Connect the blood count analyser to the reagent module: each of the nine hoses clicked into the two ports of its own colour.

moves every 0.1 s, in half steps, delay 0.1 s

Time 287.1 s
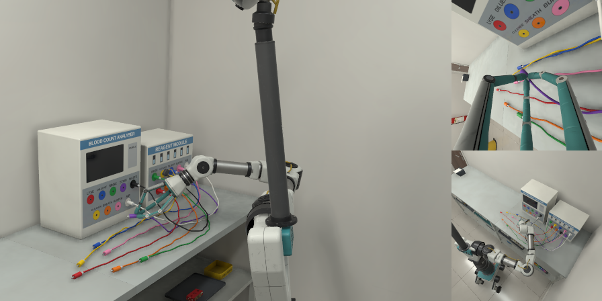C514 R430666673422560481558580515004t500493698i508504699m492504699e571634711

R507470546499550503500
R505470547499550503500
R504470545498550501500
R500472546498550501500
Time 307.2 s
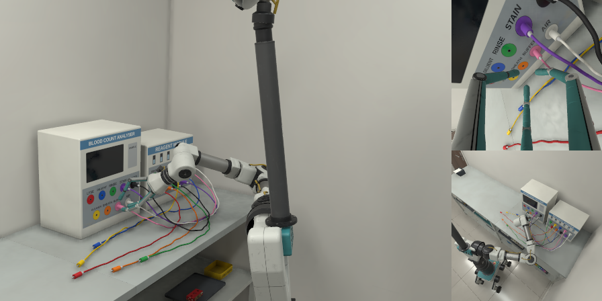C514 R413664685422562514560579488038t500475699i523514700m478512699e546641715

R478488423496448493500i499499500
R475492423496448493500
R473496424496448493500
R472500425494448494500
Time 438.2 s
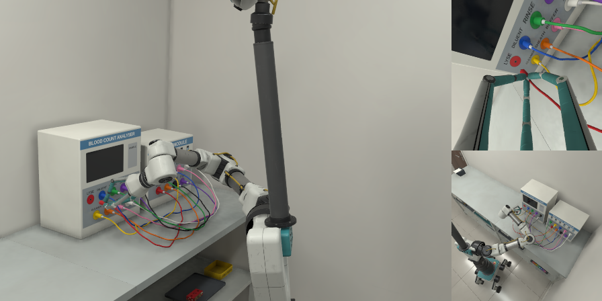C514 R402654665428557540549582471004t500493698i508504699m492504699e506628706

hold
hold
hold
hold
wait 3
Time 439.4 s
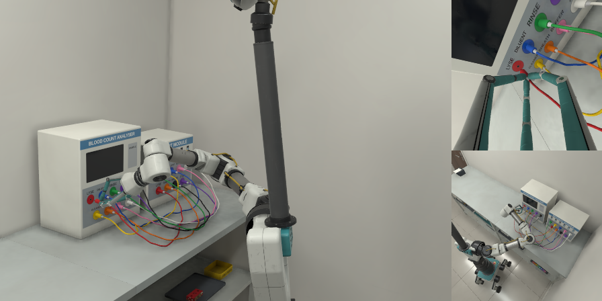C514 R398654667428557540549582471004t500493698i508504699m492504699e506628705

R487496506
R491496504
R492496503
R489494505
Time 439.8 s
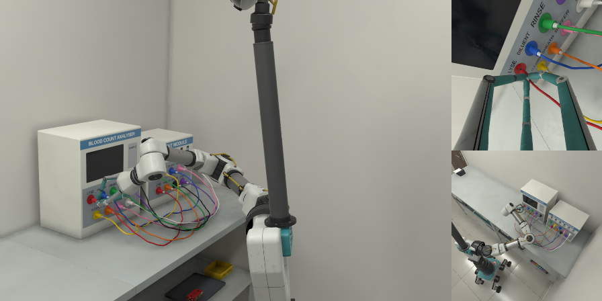C514 R395654669428557540549582470004t500493698i508504699m492504699e505628705

R484494508
R478492514
R473494518
R473494518
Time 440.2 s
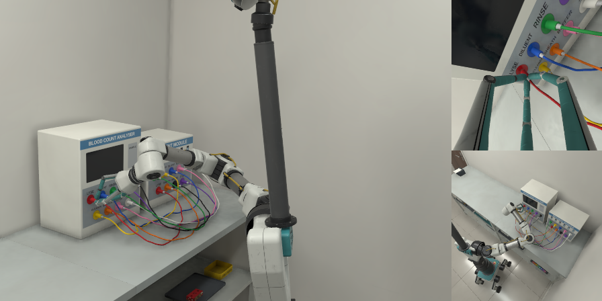C514 R393654670428557540549582471004t500494698i508506699m491506699e504629705

R473496518
R476498518
R481502515
R493500504
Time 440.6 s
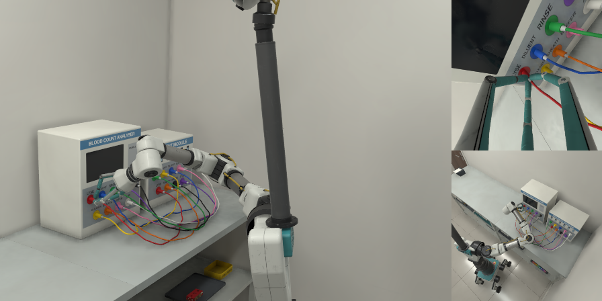C514 R391653671429558539550581470005t500498696i508510699m492509699e504629705

R502504496502502503500
R509506492e507496503
R512504489
hold
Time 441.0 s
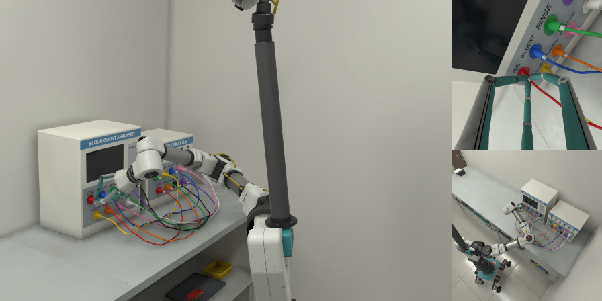C514 R392654671429557540549582471004t500495697i508506699m492506699e504628705

hold
R506498494
Rt500502500i493497498m508497498
Ri493498498
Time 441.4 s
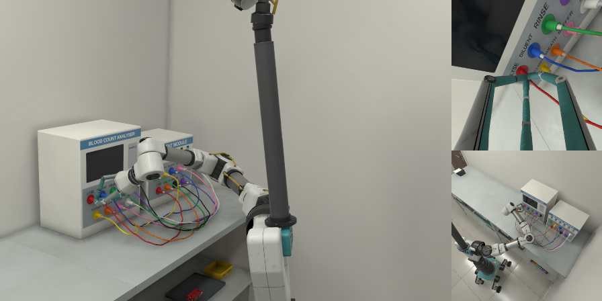C514 R393654670428557540549582471000t500495697i507502698m493502698e504628705

hold
Rt500503499i492497497
Rm508497497
Rt500499500i496500498m504499498
R499498498t500483502i511508501m489508501
R503492498t500465502i527518501m472518501
R513482494t500464501i532520501m468520501
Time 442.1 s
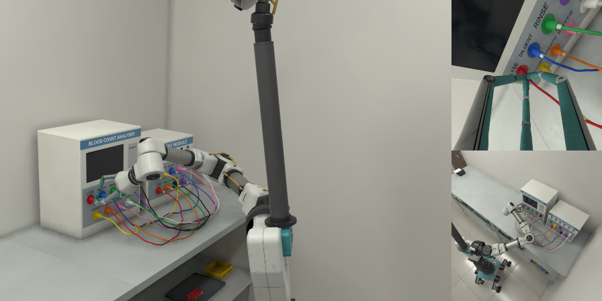C514 R393654670428557540549582471007t500490698i509503698m492503698e504628705

R529462493i521513500
R547444495
R568428505t500498500
R587414519
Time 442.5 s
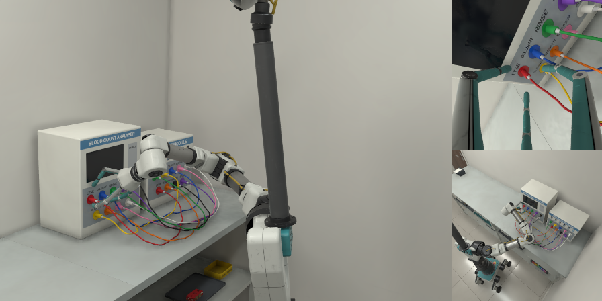C514 R397649669428557540549582471079t500454699i540523700m460523699e507626706

R603412532503498498500
R613416542508494497500
R618426551512492497500
R620434557514492496500
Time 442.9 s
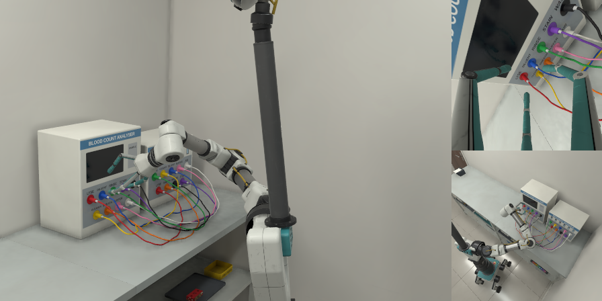C514 R413635675428556540550583474080t500453700i540523700m460523699e521624710

R623442562514492496500
R623450565514492496500
R625458568514490496500
R626464570515490497500
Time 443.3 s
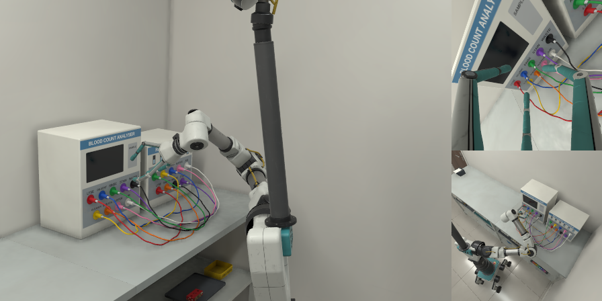C514 R433626685427555541553583483080t500453700i540523700m460523699e541628714

R627468571515490497500
R627472571515492497500
R628476573514492496500e636566481
R627478574514492496500e625572474
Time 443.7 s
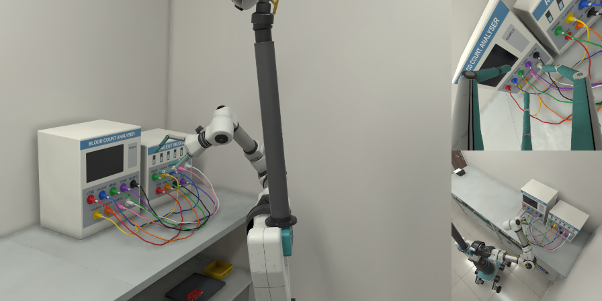C514 R453621698426552541555583492080t500453700i540523700m460523699e563637713

R627478574514492496500e618578467
R627476574514490496500e606576465
R614474566512492497500e583564466
R593468553511492498500
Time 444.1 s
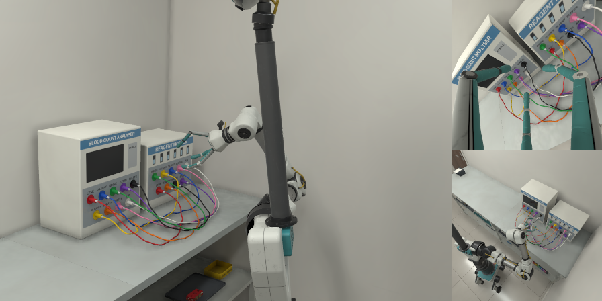C514 R473618710425551541557582502080t500453700i540523700m460523699e580649708

R565470536509496499500
R537474519506498498500
R517482508
R507488500
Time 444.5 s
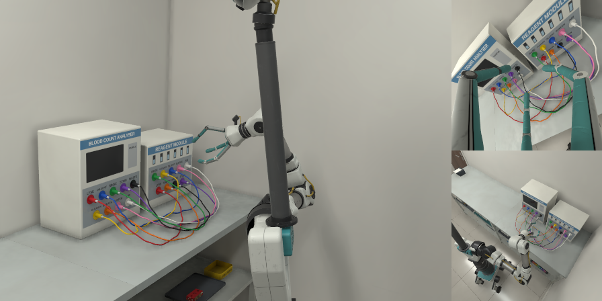C514 R483614716424550541557582507080t500453700i540523700m460523699e583651706

hold
hold
hold
hold
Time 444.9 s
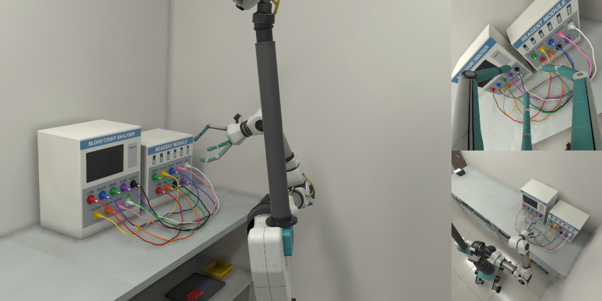C514 R484613716424550542557582507080t500453700i540523700m460523699e583651706

hold
hold
hold
hold
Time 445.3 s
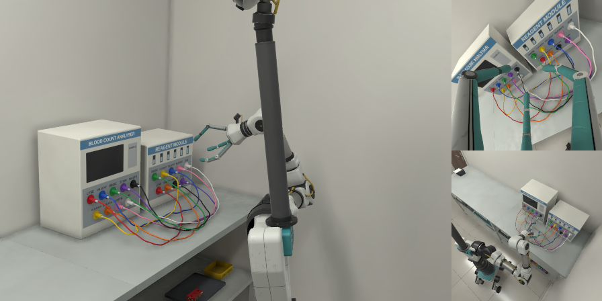C514 R484613716424550542557582507080t500453700i540523700m460523699e583651706

hold
hold
hold
hold
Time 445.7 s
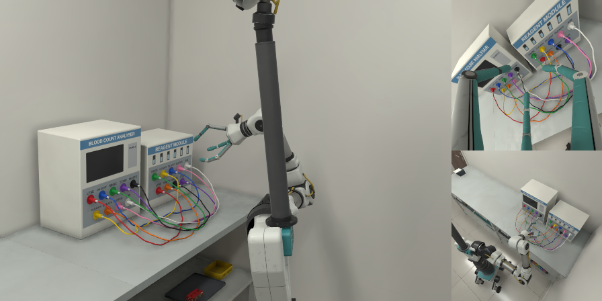C514 R484613716424550542557582507080t500453700i540523700m460523699e583651706

done
